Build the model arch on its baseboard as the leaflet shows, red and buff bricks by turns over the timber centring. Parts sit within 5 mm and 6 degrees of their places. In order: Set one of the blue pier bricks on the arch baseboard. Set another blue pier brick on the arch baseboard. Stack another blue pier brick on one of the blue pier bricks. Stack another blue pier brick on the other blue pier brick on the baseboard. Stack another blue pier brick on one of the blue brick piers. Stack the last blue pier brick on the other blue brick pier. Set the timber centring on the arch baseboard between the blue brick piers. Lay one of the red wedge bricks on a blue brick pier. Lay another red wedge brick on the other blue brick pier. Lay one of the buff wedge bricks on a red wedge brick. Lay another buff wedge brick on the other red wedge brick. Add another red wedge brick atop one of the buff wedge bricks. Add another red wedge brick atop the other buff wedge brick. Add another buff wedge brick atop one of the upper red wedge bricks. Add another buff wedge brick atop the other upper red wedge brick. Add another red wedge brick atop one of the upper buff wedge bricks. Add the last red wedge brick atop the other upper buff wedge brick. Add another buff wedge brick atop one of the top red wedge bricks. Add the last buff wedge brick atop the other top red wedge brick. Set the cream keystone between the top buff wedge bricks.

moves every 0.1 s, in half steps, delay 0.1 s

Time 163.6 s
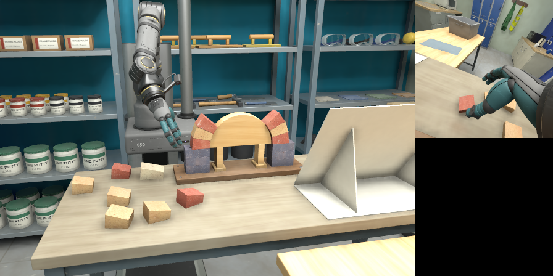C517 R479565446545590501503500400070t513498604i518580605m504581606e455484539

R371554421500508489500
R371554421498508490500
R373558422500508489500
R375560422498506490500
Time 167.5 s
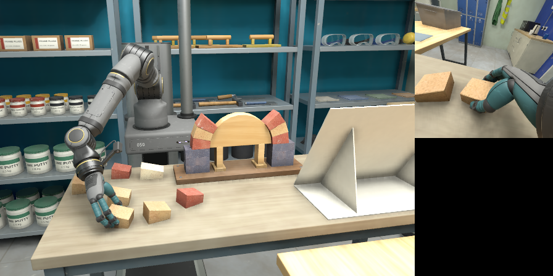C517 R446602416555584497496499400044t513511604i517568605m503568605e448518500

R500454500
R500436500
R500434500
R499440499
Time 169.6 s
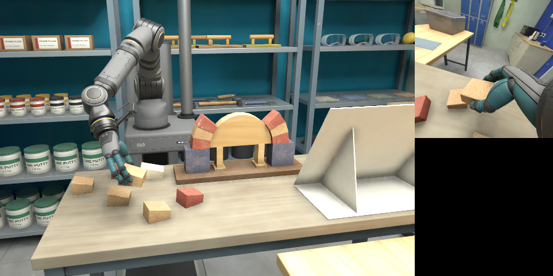C517 R455578426548588498498499400044t513512604i517568605m503568606e456498516

R581408589502490532500
R577414585501490531500
R568424576499492527500
R561434567500492523500
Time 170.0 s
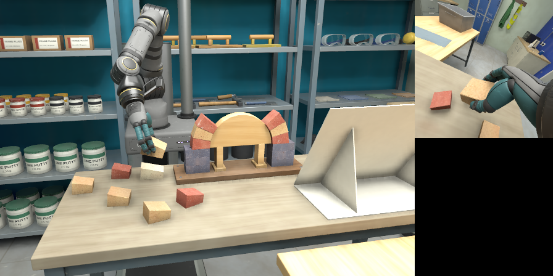C517 R468563442531595501503500400044t513512605i517568605m503568606e457485539

R553444557500494520500
R548452551500494517500
R543458547500496517500
R542460546499496516500
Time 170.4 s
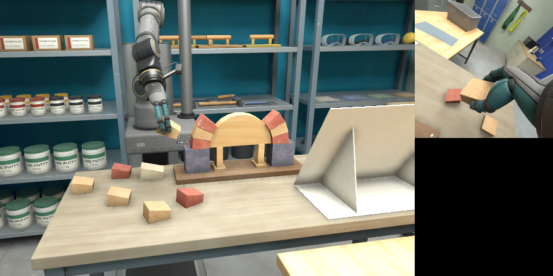C517 R476555451521598502506500400044t513512605i517568605m503568606e450481549

R549458553499494518500t501528493
R559452562499494521500
R572446578498492526500
R582444590496492530500
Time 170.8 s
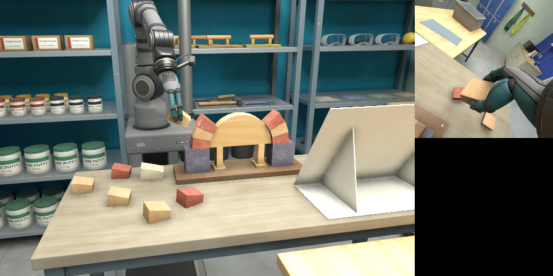C517 R482550458513599502509501400044t512512604i517568605m503569606e444481553

R590456600495492531500
R595474606495492531500
R593506603495492528500
R584532595496494524500
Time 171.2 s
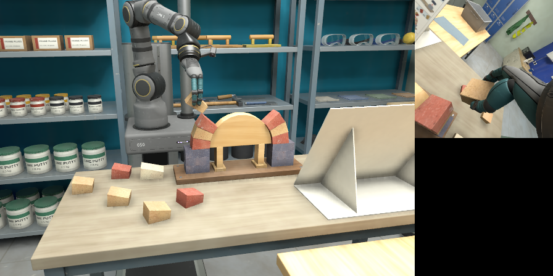C517 R496543474496600500513500401044t512512604i517568605m503569606e440481557

R562546574498494517500
R541548550
R520540528
R507530513501500501500
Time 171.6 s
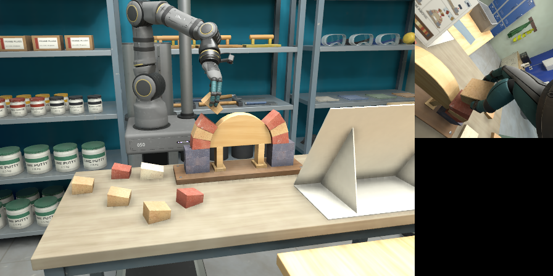C517 R505548485487599497516500401044t512512604i517568605m503569606e444481556

hold
hold
hold
hold
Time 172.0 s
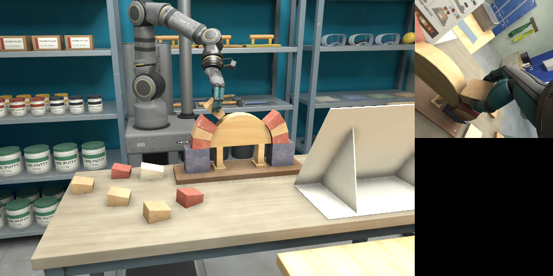C517 R506552486486599498516500401044t512512604i517568605m503569606e445481556

R499500499
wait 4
R497500497
hold
hold
hold
R496508499
R494518497
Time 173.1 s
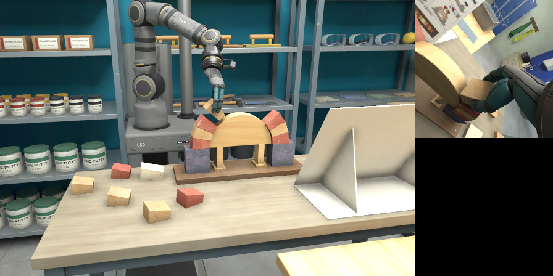C517 R506553486486599498516500401044t512512604i517568605m503569606e445481556

R493524496
R493524496
R494520497
R494514497
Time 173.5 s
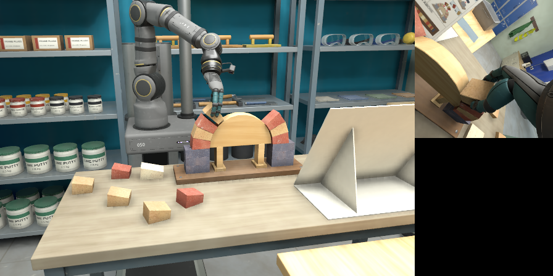C517 R505556486486599498516500401044t512512604i517568605m503569606e446481556

R496508499
hold
hold
hold
